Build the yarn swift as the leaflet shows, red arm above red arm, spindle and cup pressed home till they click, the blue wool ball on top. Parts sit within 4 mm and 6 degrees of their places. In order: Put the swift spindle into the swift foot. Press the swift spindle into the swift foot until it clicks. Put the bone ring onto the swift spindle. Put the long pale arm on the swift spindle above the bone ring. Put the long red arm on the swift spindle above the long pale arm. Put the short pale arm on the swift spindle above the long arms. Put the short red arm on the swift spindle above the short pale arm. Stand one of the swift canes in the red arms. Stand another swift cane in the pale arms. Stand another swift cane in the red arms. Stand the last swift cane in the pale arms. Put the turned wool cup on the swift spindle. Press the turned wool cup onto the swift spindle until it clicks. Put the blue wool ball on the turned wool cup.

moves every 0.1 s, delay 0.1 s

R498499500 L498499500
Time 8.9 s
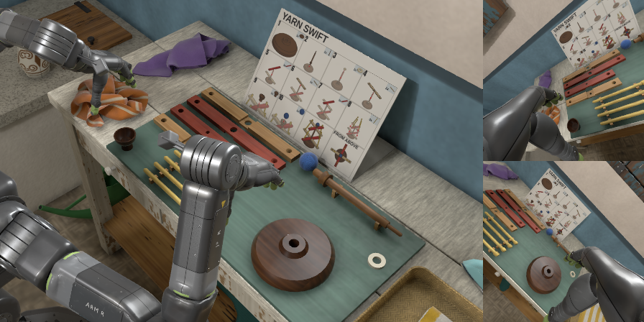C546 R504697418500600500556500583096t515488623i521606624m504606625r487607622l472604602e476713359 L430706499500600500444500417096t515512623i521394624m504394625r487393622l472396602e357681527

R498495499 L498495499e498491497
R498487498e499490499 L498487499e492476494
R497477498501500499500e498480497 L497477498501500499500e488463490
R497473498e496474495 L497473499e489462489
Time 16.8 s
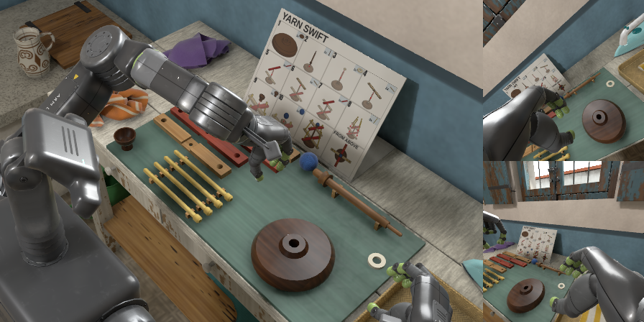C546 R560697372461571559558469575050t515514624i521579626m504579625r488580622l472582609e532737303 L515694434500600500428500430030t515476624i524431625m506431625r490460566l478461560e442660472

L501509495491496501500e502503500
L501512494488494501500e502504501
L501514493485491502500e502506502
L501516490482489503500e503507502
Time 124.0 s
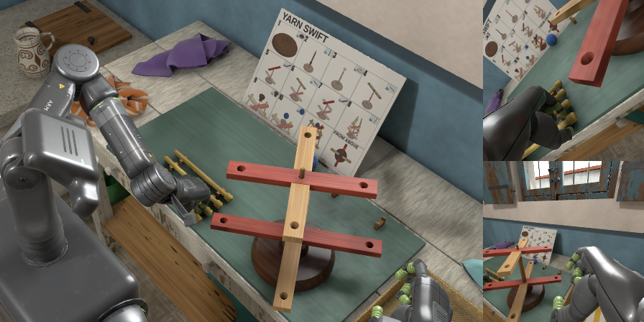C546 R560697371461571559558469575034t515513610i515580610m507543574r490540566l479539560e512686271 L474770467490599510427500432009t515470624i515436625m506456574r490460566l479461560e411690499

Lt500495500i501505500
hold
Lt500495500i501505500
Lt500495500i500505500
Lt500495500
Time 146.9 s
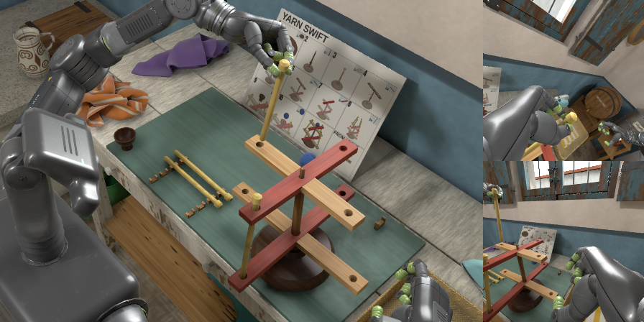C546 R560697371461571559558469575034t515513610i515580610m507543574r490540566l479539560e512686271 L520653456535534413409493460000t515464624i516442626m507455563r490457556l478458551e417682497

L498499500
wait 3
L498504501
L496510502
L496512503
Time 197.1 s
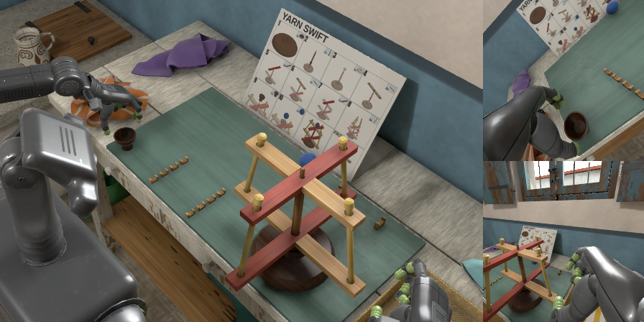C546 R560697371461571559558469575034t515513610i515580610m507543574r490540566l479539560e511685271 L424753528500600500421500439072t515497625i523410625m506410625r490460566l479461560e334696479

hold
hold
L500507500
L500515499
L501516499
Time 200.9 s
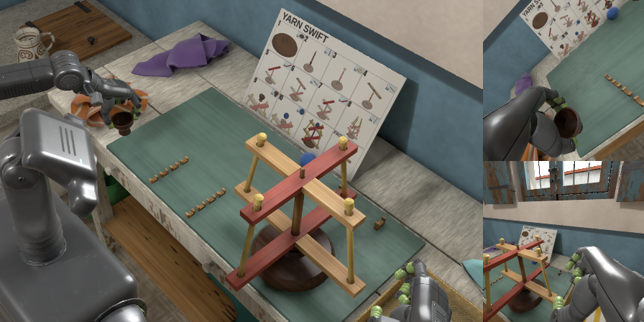C546 R560697371461571559558469575034t515513610i515580610m507543574r490540566l479539560e511685271 L426746526500600500421501439051t515488624i524422625m506422625r490459557l478459552e335696479

L526451480500503500500
L527452480
L527451479500502500500e531507523
L526451479499503501500e536503524
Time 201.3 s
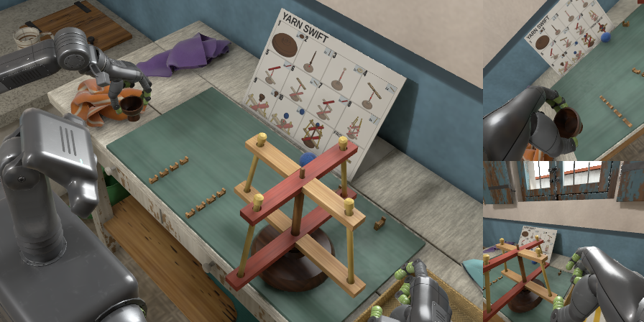C546 R560697371461571559558469575034t515513610i515580610m507543574r490540566l479539560e511685271 L436726518501600500419501442051t516488624i524422625m506422625r490457556l478458551e341700485

L526451479500503501500
L527451479500503500500
L527451479500502500500
L527451479499502500500
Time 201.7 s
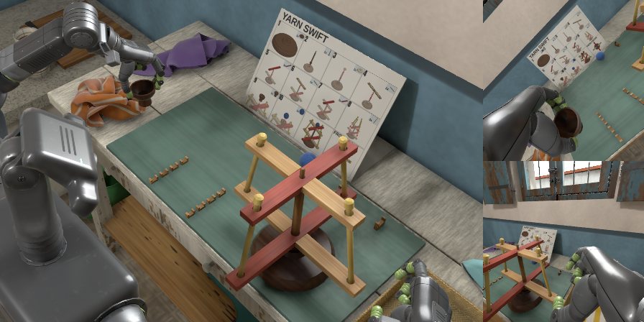C546 R560697371461571559558469575034t515513610i515580610m507543574r490540566l479539560e511685271 L447706510500600500417501445051t516488624i524422625m506422625r490457556l478458551e357700495

L526452479500503500500
L526451479500503500500e547471508
L526450479500503500500e540461503
L526451479e530454496
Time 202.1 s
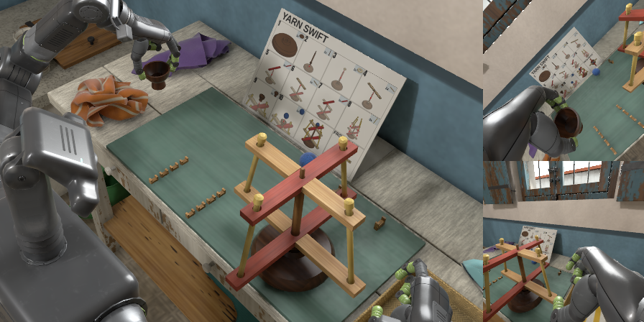C546 R560697371461571559558469575034t515513610i515580610m507543574r490540566l479539560e511685271 L457686501500600500415500448051t516488624i524422625m506422625r490457556l478458551e378693501

L526451479500502500500e526450491
L526450478500503500500e526450487
L526452478500503500500e527452483
L529457476500503499500e526455480
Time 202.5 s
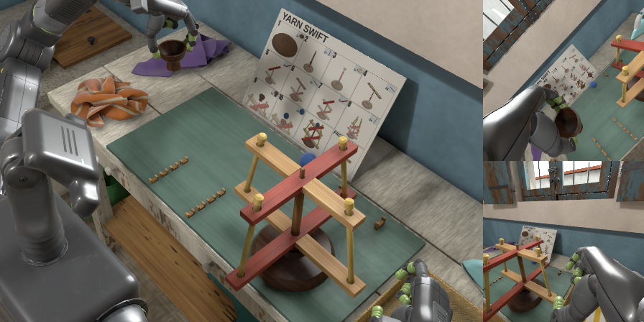C546 R560697371461571559558469575034t515513610i515580610m507543574r490540566l479539560e511686271 L468667492499600500413499451051t516488624i524422625m506422625r490457556l478458551e390673498

L533464473500503499500e530463479
L538478469500503499500e535473481
L542495467500504500500
L543509466500504499500
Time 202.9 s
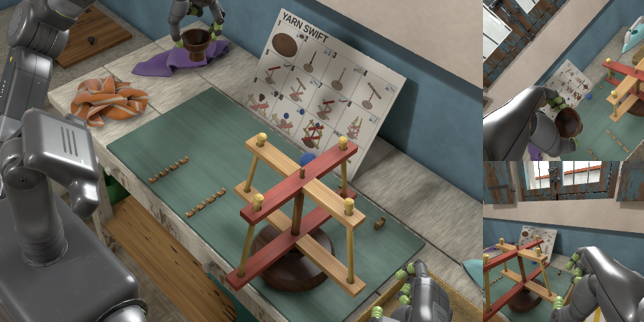C546 R560697371461571559558469575034t515513610i515580610m507543574r490540566l479539560e512686271 L483655480500600500411499455051t516488624i524422625m506422625r490457556l478458551e403657490

L541519467500504499500
L540524467500504499500
L539525467500504500500
L540525467500504500500e532503487
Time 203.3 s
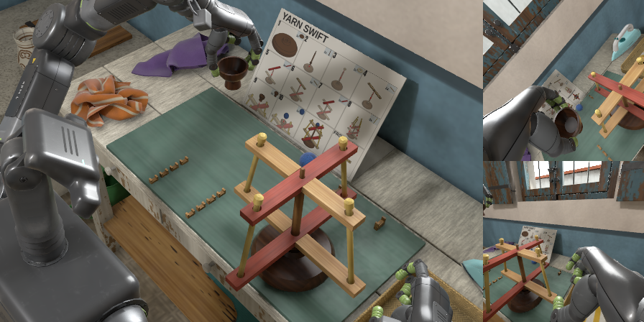C546 R560697371461571559558469575034t515513610i515580610m507543574r490540566l479539560e511685271 L501662467500600500408500460051t516488624i524422625m506422625r490457556l478458551e417657486

L540525467500504499500e532503485
L540525467500504499500e534505483
L541525467500504499500e537507480
L540524467500503499500e535507478
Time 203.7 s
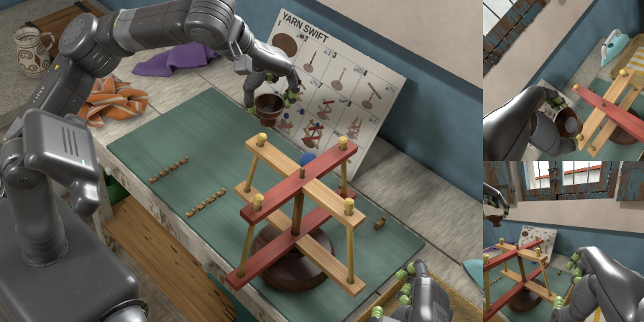C546 R560697371461571559558469575034t515513610i515580610m507543574r490540566l479539560e512686271 L518673453499600500406500465051t516488624i524422625m506422625r490457556l478458551e430659480

L540525467500503499500e535507475
L530519474500503499500
L515510487
hold
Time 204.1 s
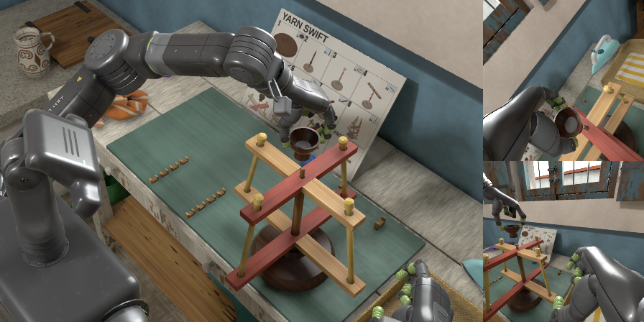C546 R560697371461571559558469575034t515513610i515580610m507543574r490540566l479539560e511685271 L532682441500600500405500469051t516488624i524422625m506422625r490457556l478458551e444662471

hold
hold
Lt500478497m500510498
hold
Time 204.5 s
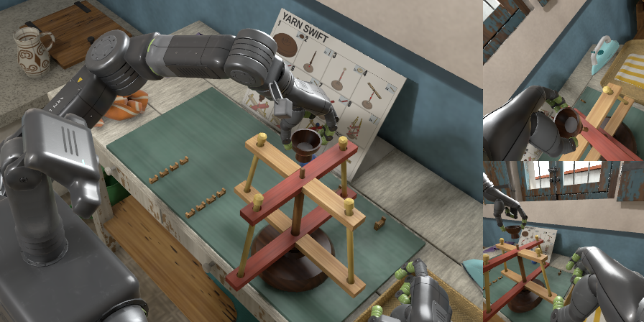C546 R560697371461571559558469575034t515513610i515580610m507543574r490540566l479539560e511685271 L532682441500600500405501469051t516488624i524422625m506422625r490457556l478458551e444662471

L498498499
hold
hold
hold
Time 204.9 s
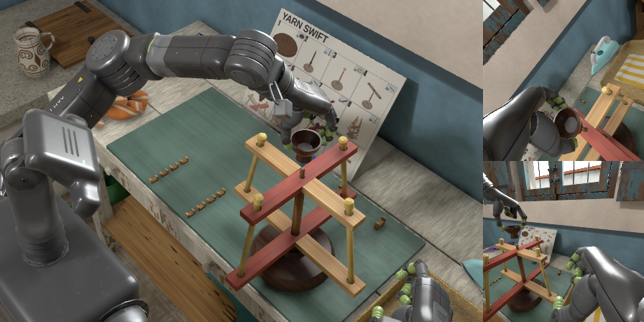C546 R560697371461571559558469575034t515513610i515580610m507543574r490540566l479539560e511685271 L532682441500600500405500469051t515488624i524422625m506422625r490457556l478458551e444662471

hold
L499508501
L499516501
L499519501
L500517501
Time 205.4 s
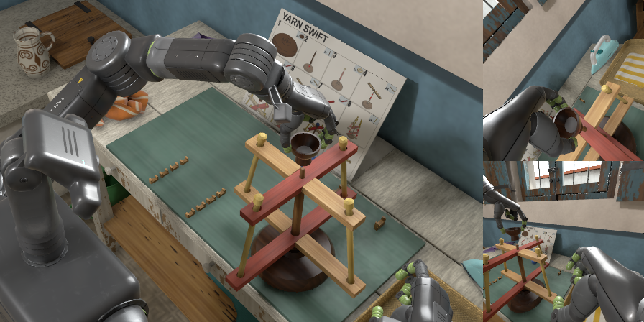C546 R560697371461571559558469575034t515513610i515580610m507543574r490540566l479539560e511685271 L532685441500600500405501469051t515488624i524422625m506422625r490457556l478458551e444664472

L500513501
L499511501t502478497
L498510500
L498510500
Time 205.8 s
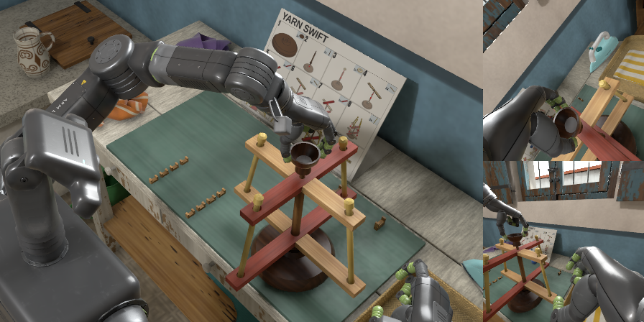C546 R560697371461571559558469575034t515513610i515580610m507543574r490540566l479539560e511685271 L533691441500600500405501469051t515488624i524422625m506422625r490457556l478458551e444667474

hold
hold
L499500500
hold
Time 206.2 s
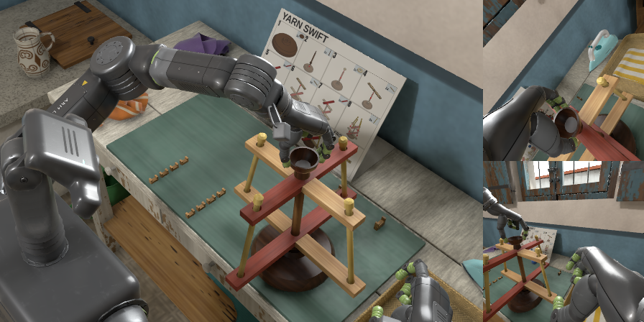C546 R560697371461571559558469575034t515513610i515580610m507543574r490540566l479539560e511685271 L532694441500600500405500469051t515488624i524422625m506422625r490457556l478458551e444668475

hold
Lt501489499i499505500m500505499
Lt501500500i500501500m500501500
Lt500501500i500499500m500499500
Lt500501500i500498500m500498500
Lt500501500i500498500m500498500
Lt500502500i500497500m500497500
Lt500505500i500494500m500494500r500501504l501502502
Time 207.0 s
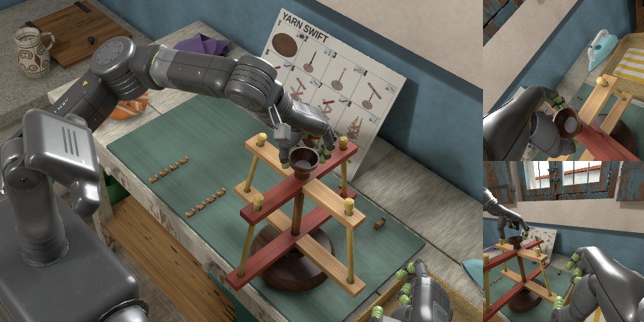C546 R560697371461571559558469575034t515513610i515580610m507543574r490540566l479539560e511685271 L533694441500600500405500469056t515490624i524420625m506420625r490457556l478458551e444668475

Lt500503500l500501503
Lt500501500r500502507l501502506
Ll500500504
Lr500500503l500501502
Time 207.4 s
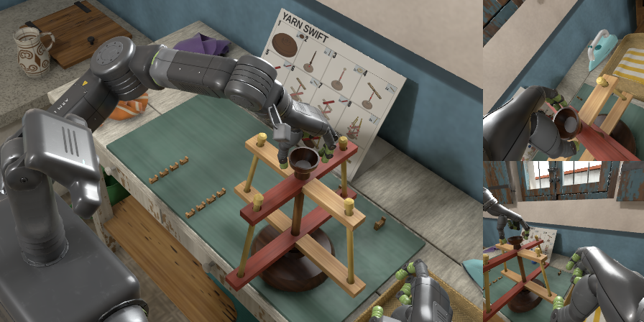C546 R560697371461571559558469575034t515513610i515580610m507543574r490540566l479539560e511685271 L533694441500600500405500469065t515494624i524414625m507414625r490458560l478460554e444668475

Lr500500502l500500502
Lr500500502
hold
Ll500500501
Lr500501501
hold
L498499501l501501501
hold
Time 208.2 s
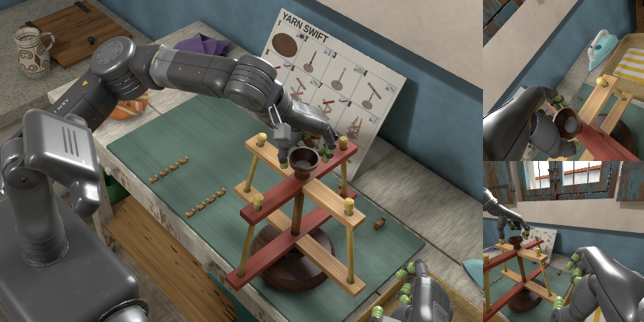C546 R560697371461571559558469575034t515513610i515580610m507543574r490540566l479539560e511685271 L533694441500600500405500469064t515493624i524414625m507414625r490460566l478460559e444668475

hold
hold
L498491500
L497484500
L497483499
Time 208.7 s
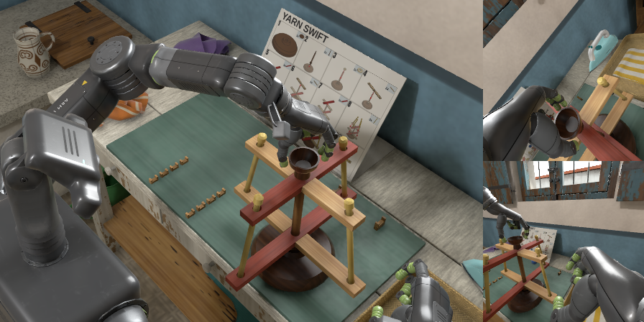C546 R560697371461571559558469575034t515513610i515580610m507543574r490540566l479539560e511685271 L532692441501600500405501469064t515493624i524414625m507414625r490460566l479461559e444668475

L497488500
L498493500
hold
hold
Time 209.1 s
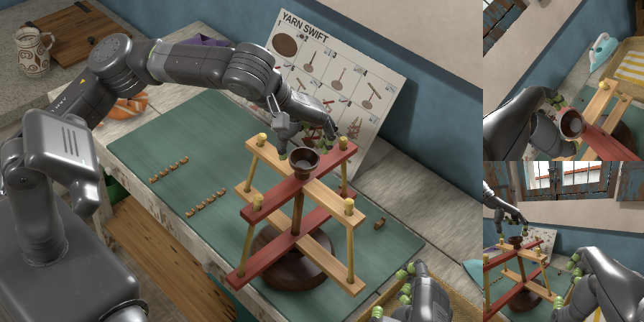C546 R560697371461571559558469575034t515513610i515580610m507543574r490540566l479539560e511685271 L532688441500600500405500469064t515493624i524414625m507414625r490460566l479461559e444666474

Lt500497500i500503500m500503500
Lt500492500i500509500m500508500
Lt500488500i500512500m500512500
Lt500489500i500512500m500512500
Lt500490500i500512500m500512500
Lt500490500i500511500m500512500
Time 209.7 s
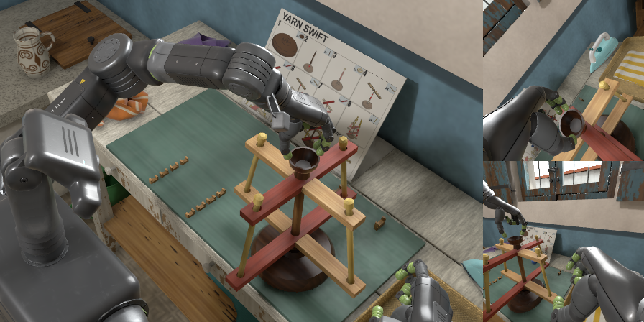C546 R560697371461571559558469575034t515513610i515580610m507543574r490540566l479539560e511685271 L532688441500600500405500469042t515483625i524426625m506425625r490460566l479461559e444666474

Lt500490500i500505500m500505500
Lt500496500i500504500m500504500
Lt500496500m500502500
Lt500495498i499504499m500504499
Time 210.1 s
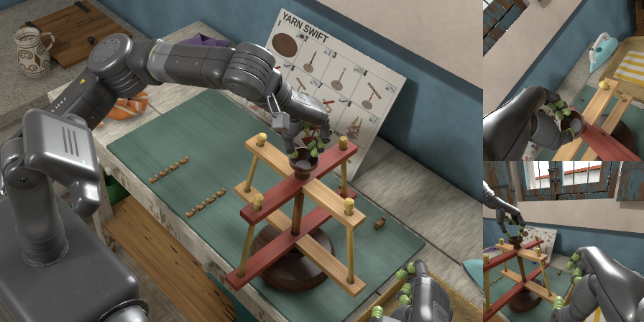C546 R560697371461571559558469575034t515513610i515580610m507543574r490540566l479539560e511685271 L532688441500600500405500469023t515472625i524435625m507435625r490460566l479461559e444666474

L499500501t500498500i500501500m500501500
L499505501
L499512500e500503502
L499514500
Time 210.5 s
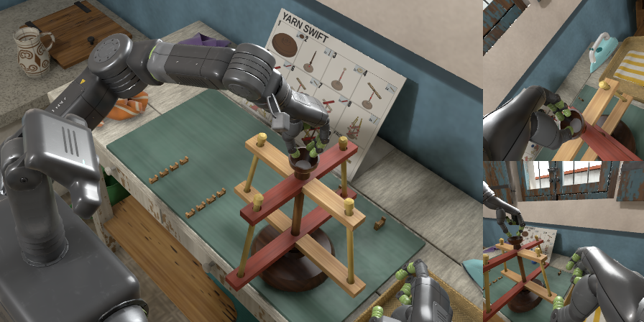C546 R560697371461571559558469575034t515513610i515580610m507543574r490540566l479539560e511685271 L532689441500600500405501469018t515470624i524437625m507437625r490460566l479461559e444666474

L498511501
L498509500
L499511500
L499512501m500497501
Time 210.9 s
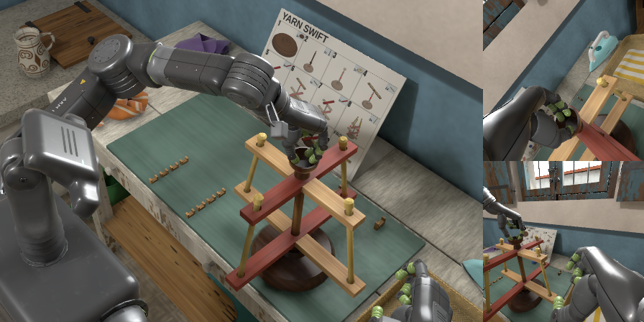C546 R560697371461571559558469575034t515513610i515580610m507543574r490540566l479539560e511685271 L532693441501600501405501469015t515468624i524437626m506439624r490460566l479461559e443667475

L499514502499500502500m500496502
L499515501t499505501
L499518501t499506501m500495502
Lt499507501
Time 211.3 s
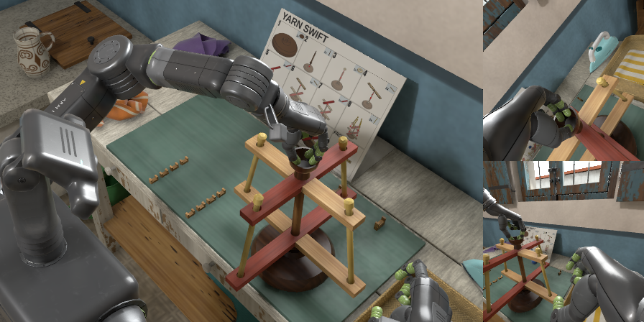C546 R560697371461571559558469575034t515513610i515580610m507543574r490540566l479539560e511685271 L532694441503600501405503469013t515466624i524437625m506439624r490460566l479461559e443668476

L499516501t500508501i499499500m500494503
L499509501
L499500501t500510502m500493504
L499491501t500510502i500499500
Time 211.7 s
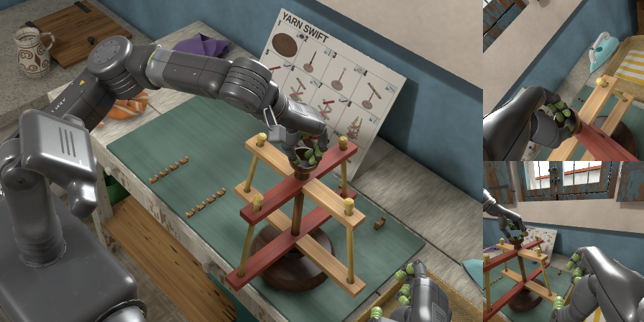C546 R560697371461571559558469575034t515513610i515580610m507543574r490540566l479539560e512685271 L532694441503600501405503469013t515466623i523437625m506439624r490460566l479461559e443668476

L499483501t500511502i501500500m500492504
L498477501
L497477500t501500500m500500499
L498484500t500495499m500504498
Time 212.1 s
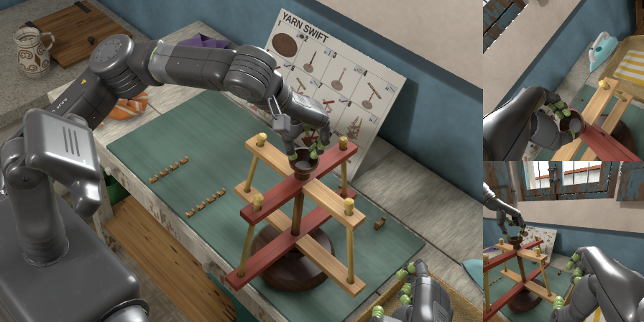C546 R560697371461571559558469575034t515513610i515580610m507543574r490540566l479539560e511685271 L532688441500600500405500469027t515476625i524436625m506432628r490460566l479461559e444666474

Lt500494499
Lm500503499
hold
Lt500499500
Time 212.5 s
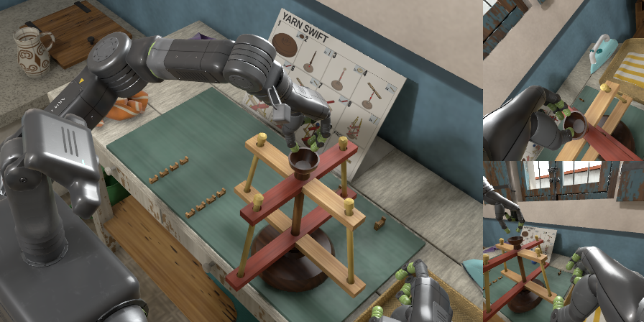C546 R560697371461571559558469575034t515513610i515580610m507543574r490540566l479539560e511685271 L532685441500600500405500469020t515471624i524437625m506436626r490460566l479461559e444664472

L500499512t500506500i500494500m500494499e496498502
L502498533t500511500i500488500m500488500
L504497550499498499500t500516500i500484500m500484500
L505498558t500517500i500483500m500484500
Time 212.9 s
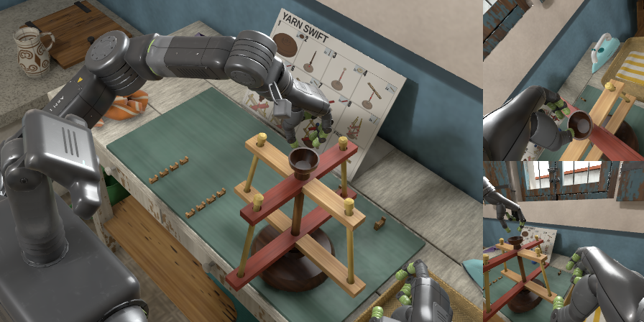C546 R560697371461571559558469575034t515513610i515580610m507543574r490540566l479539560e511685271 L532684446500600500405500470029t515475624i524431625m506431625r490460566l479461559e443664474

L505502557499498499500
L506508554499498500500
L506516551499498500500t500502500m500498500
L506525547499498499500
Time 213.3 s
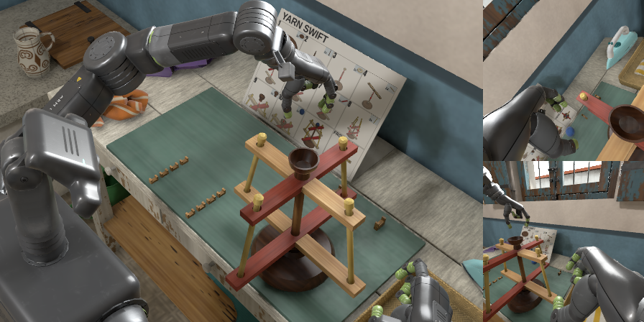C546 R560697371461571559558469575034t515513610i515580610m507543574r490540566l479539560e511685271 L535685469500600498406500467061t515491624i524415625m506415625r490460566l479461559e441668478

L506533542e498520511
L506539537500498499500e497521510
L506544533499498499500e500524509
L506546531499498500500e500527507
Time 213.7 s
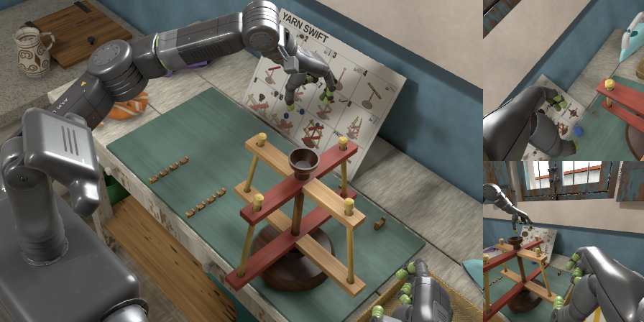C546 R560697371461571559558469575034t515513610i515580610m507543574r490540566l479539560e511685271 L538698486501600497406500465062t515492624i524414625m506415625r490460566l479461559e440676483

L506545530499498499500e503523505
L506546529e503525503
L505547527500498499500
L505549523500498500500
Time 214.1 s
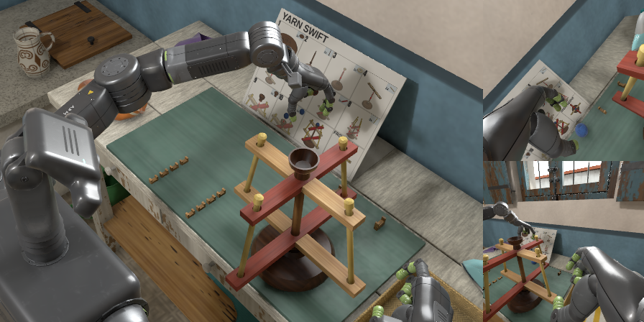C546 R560697371461571559558469575034t515513610i515580610m507543574r490540566l479539560e511685271 L541717499502600495407500462062t515492624i524414625m506415625r490460566l479461559e441686485

L506550520499498499500
L506550517499498499500
L506552515
L506551513500498499500
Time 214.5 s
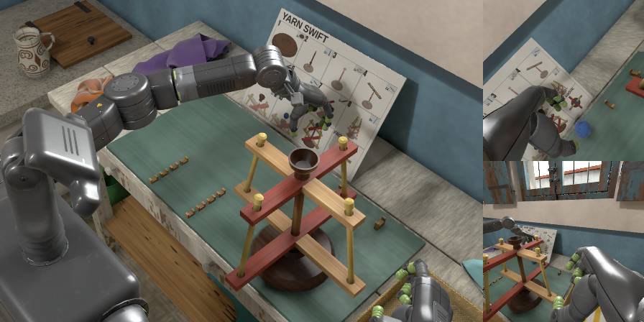C546 R560697371461571559558469575034t515513610i515580610m507543574r490540566l479539560e511685271 L543738507502600494408499460062t515492624i524414625m506415625r490460566l479461559e443698484

L504541510
L501521505
L499504501
hold
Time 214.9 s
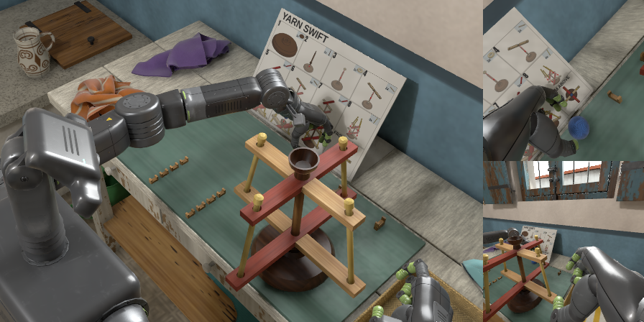C546 R560697371461571559558469575034t515513610i515580610m507543574r490540566l479539560e511685271 L545755511503600494409500458062t515492624i524414625m506415625r490460566l479461559e447706480

hold
L499509500
L500518499
L499520499
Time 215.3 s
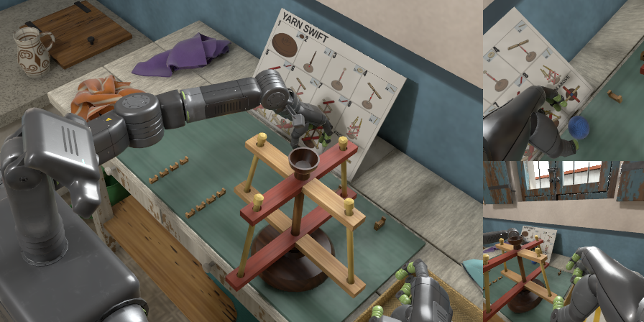C546 R560697371461571559558469575034t515513610i515580610m507543574r490540566l479539560e511685271 L545755511503600494409500458062t515492624i524414625m506415625r490460566l479461559e447707480

L499515499e501505498
L499511500e502503499
L499510499e502504498
L499509499
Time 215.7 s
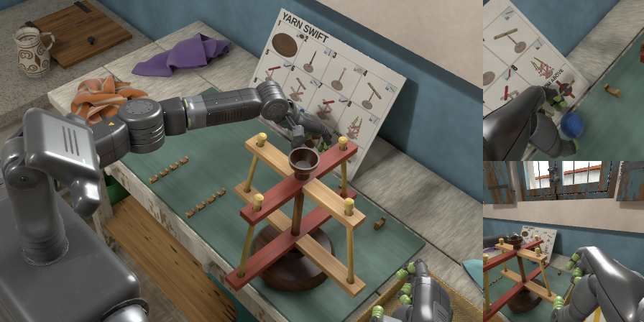C546 R560697371461571559558469575034t515513610i515580610m507543574r490540566l479539560e511685271 L545763511503600494409500458062t515492624i524414625m506415625r490460566l479461559e448710479

L499509499
hold
hold
L499498500
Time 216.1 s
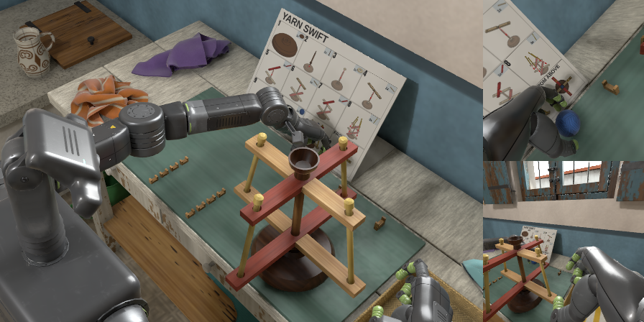C546 R560697371461571559558469575034t515513610i515580610m507543574r490540566l479539560e511686271 L545767511503600494409500458062t515492624i524414625m506415625r490460566l479461559e448712479

Lt500495500i500505500m500505500
hold
Lt500495500i500505500m500505500
Lt500496500i500505500m500505500
Lt500496500i500505500m500505500
